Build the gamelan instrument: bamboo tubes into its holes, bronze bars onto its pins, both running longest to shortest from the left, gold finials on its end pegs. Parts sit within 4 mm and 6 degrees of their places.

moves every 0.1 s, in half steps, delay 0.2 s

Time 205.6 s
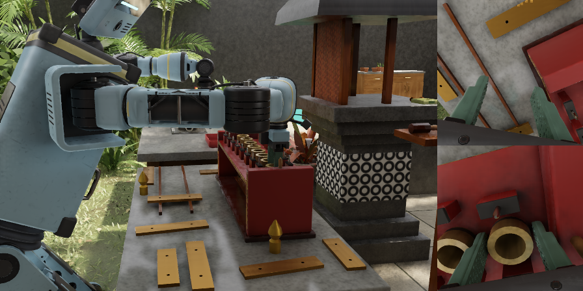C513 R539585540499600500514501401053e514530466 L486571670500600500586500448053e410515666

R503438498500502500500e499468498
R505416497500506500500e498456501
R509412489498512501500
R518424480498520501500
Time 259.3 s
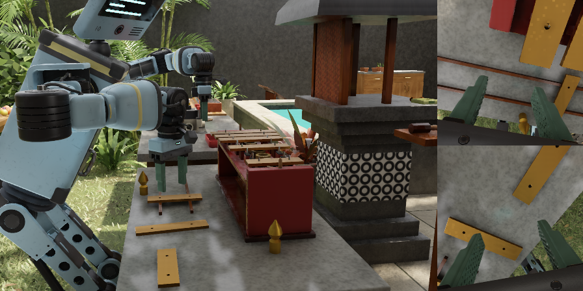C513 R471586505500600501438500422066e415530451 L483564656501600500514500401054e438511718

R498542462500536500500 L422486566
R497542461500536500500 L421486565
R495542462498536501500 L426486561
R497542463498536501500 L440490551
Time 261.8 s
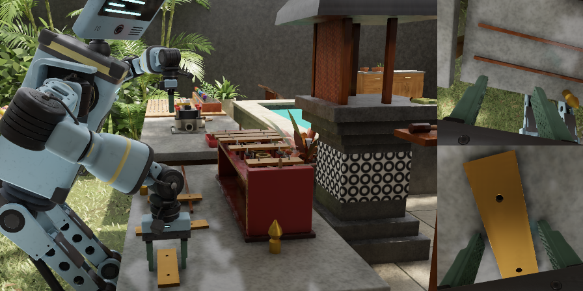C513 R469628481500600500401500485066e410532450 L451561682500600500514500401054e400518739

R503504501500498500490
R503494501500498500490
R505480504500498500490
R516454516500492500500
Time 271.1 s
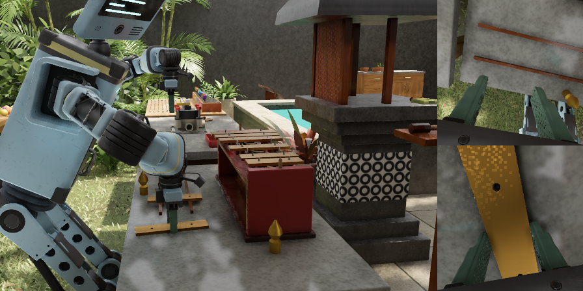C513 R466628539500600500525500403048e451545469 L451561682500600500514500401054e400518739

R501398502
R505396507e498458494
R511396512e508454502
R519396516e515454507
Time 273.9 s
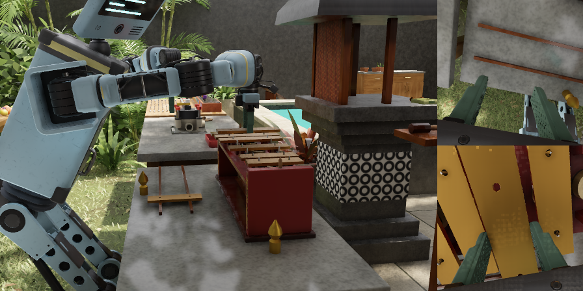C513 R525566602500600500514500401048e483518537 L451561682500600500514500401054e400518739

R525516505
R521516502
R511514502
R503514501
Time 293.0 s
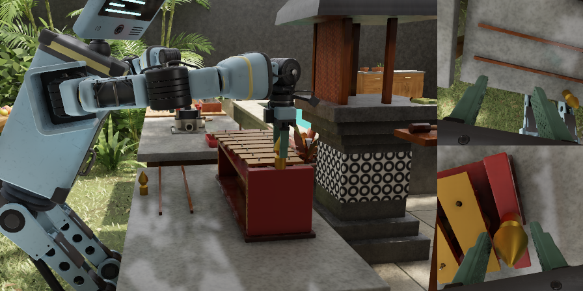C513 R541568524500600500514500401048e471521490 L451561682500600500514500401054e400518739

R500470500 L503502483
R502448499 L507516464499500503500
R497432499 L512532443498500504508
R481440501 L516546428499500506500e576486472
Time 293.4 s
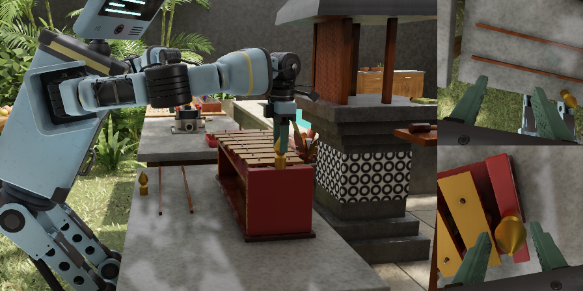C513 R541563524500600500514500401048e471520490 L451561680500600500514500401054e402518738

R461460503 L515554417499500506500
R435482504 L506556411498500504500
R411500505 L493558410498500504500
R398508507e454506440 L479554413499500506500
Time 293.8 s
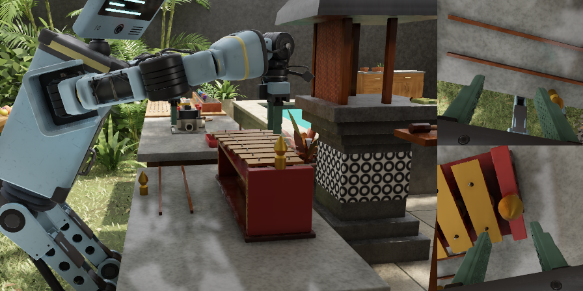C513 R535552525501600500514500401048e469515488 L455572663496600499514500401062e418515732

R395510510e451504444 L465552415e578510441
R395510510e453506450 L453548418499500503500e573512440
R395510510e455510453 L444546422498500504500e568518436
R394512508e457512459 L440544424498500504500e566524430
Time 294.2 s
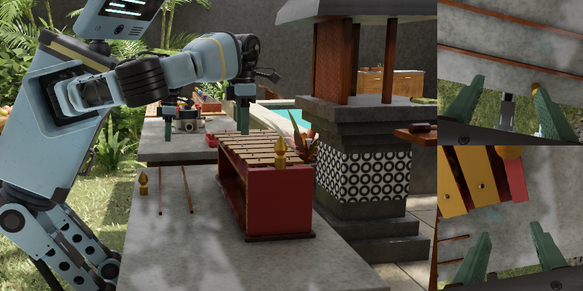C513 R513553527501600500514500401048e459516475 L449584644493600499514500401062e437518721

R395512510e456508465 L439542426498500504500e564528420
R396512508499500503500e457508466 L441542432499500506500
R402510509e461504471 L449540440
R418510508 L466534458
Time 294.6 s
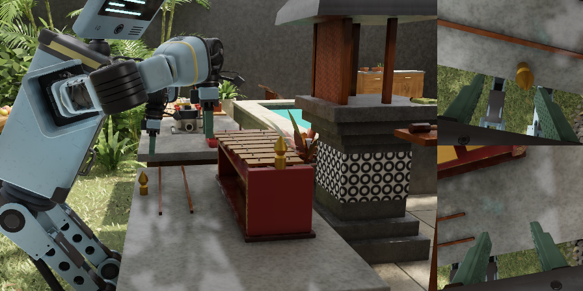C513 R490556529501600500514500401048e449518466 L436593627490599499514500401062e452523705

R440510505 L481526476498500501500
R466514504 L493514490
R488516504
R497512502 L501500502
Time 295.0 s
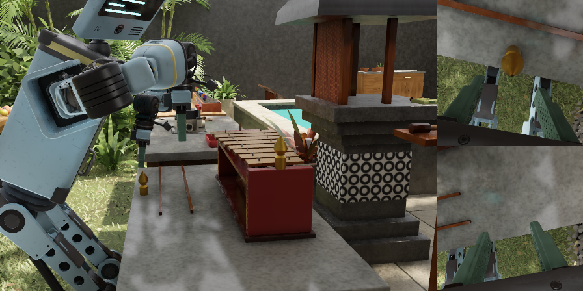C513 R475558530501600500514500401048e442519462 L429600619488599498514500401062e459529692

hold
R500500500
hold
L500502500
L503512501
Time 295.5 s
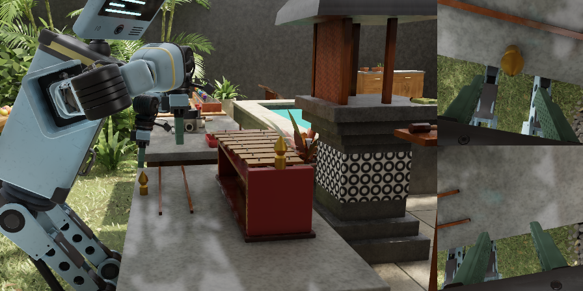C513 R474560530500600500514500401048e441520461 L429600619488599498514500401062e459530692

L503526501
L504544499
L504556499
L502556499
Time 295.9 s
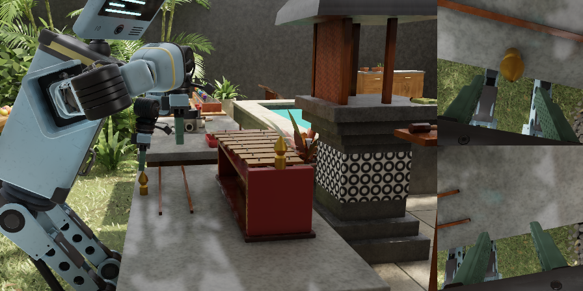C513 R474560530500600500514500401048e441520461 L430604619488599498514500401062e459532692

L500548500
L500534500
L500522500
L500512500
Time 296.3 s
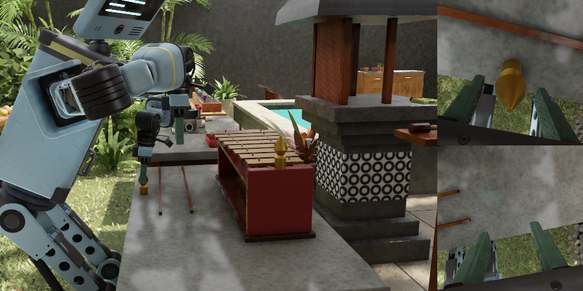C513 R474560530500600500514500401048e441520461 L430616619488599498514500401062e459540691

hold
hold
L500498500500500500460
L500498500500500500460
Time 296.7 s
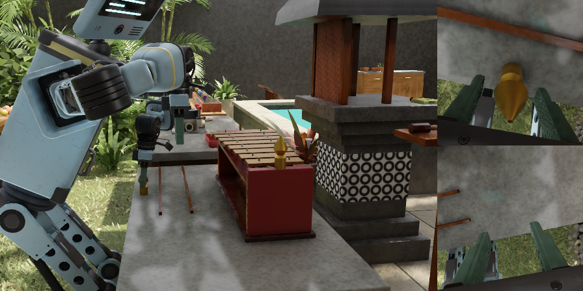C513 R474560530500600500514500401048e441520461 L430618619488599498514500401062e458542691

L500500500500500500460
L500500500500500500461
L500498500
L503486501
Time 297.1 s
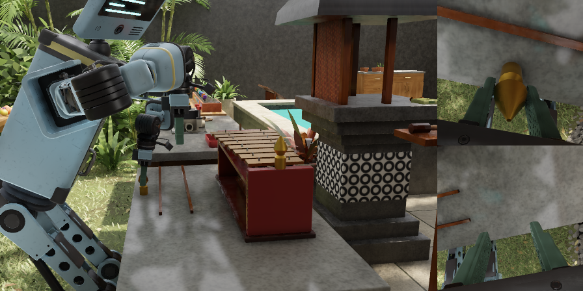C513 R474560530500600500514500401048e441520461 L430618619488599498514500401036e458542691

L508470504
L524450513500498500500
L539436522500496500500e488438535
L554428529500496500500
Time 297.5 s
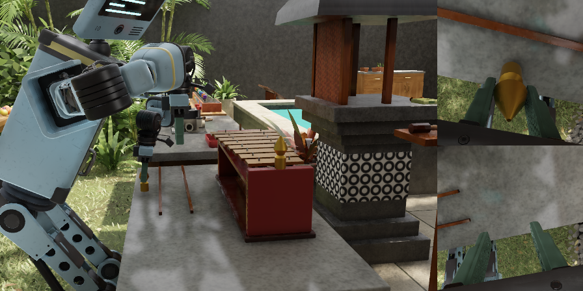C513 R474560530500600500514500401048e441520461 L431615620488599498514500401036e458540692

L560426531500496500500
L564428533500494500500
L565428535500494500500
L565428535500494500500
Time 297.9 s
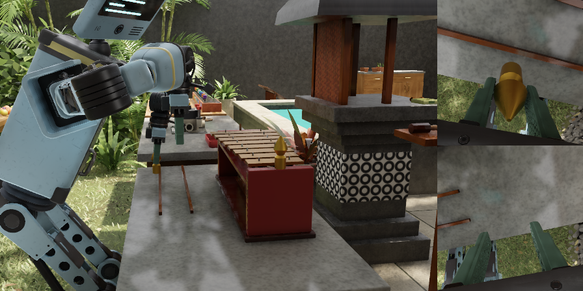C513 R474560530500600500514500401048e441520461 L443597626488599497518499402036e454527701

L565428535502494499500
L567428534502494499500e478458518
L567428534500496500500
L567428534500496500500
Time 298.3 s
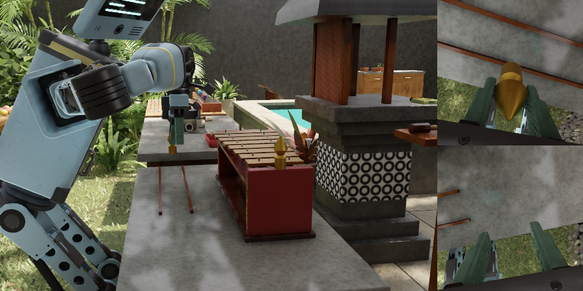C513 R474560530500600500514500401048e441520461 L456583633489599497522499402036e448518710

L568430535500494500500
L571434536500494500500
L575440538502494499500e498478494
L580450542502494499500e502478489
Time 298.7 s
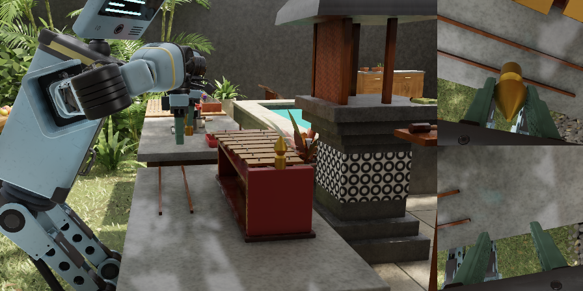C513 R474560530500600500514500401048e441520461 L473565642488599496526499403036e444511712

L584458544502492499500e509486484
L588472546502492499500e515494480
L591484547502492499500e522498472
L593494547500492500500e524502469
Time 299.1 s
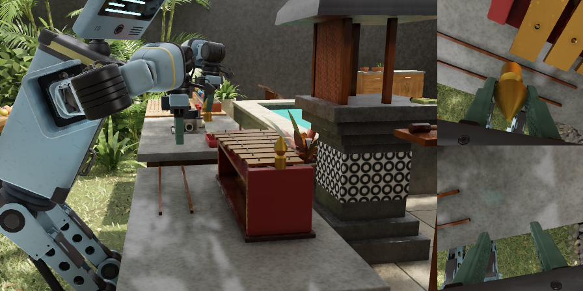C513 R474560530500600500514500401048e441520461 L491555651488599496531500405036e444507710

L592500546500492500500
L586504543502494499500
L572508538502494496500
L550512526
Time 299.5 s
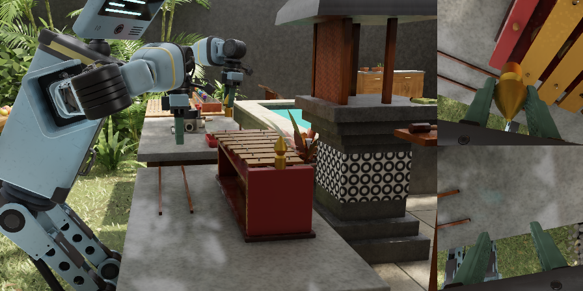C513 R474560530500600500514500401048e441520461 L510553661488599495537500407036e450508703

L529512514502498499500
L513508505
hold
L500502500
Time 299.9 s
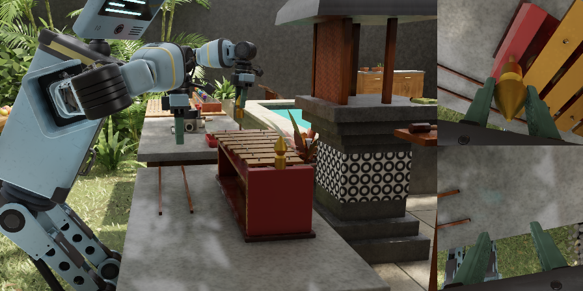C513 R474560530500600500514500401048e441520461 L520555666489599495539500408036e455510696

hold
L500502500
L499512498
L498524497
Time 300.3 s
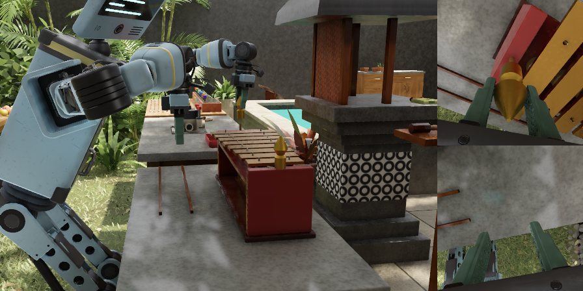C513 R474560530500600500514500401048e441520461 L520555666489599495539500408036e455511696

L499526498
L499522498
L499520498e501500502
L500520500501500502500e502500499
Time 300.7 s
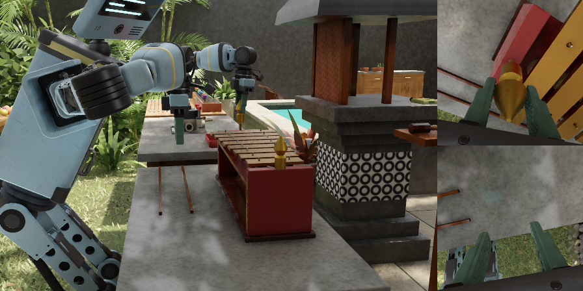C513 R474560530500600500514500401048e441520461 L520560666489599495539500408036e455513697

L502520499
L500526500
L500532500
L500538500498500501500
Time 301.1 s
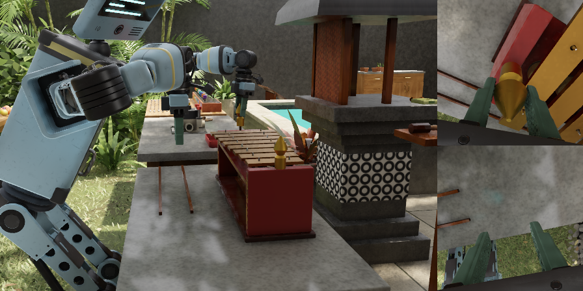C513 R474560530500600500514500401048e442520461 L520563666489599496539501408036e455513697

L500538500
L499534498
L499524498
hold
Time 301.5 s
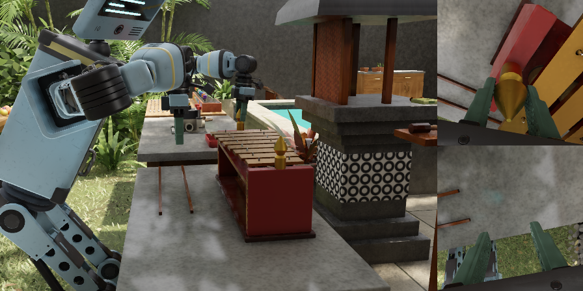C513 R474560530500600500514500401048e442520461 L520568666489599496539500408036e455516698

hold
L499514498
L499506498499500503512
L499504498
L500502500500500500500
hold
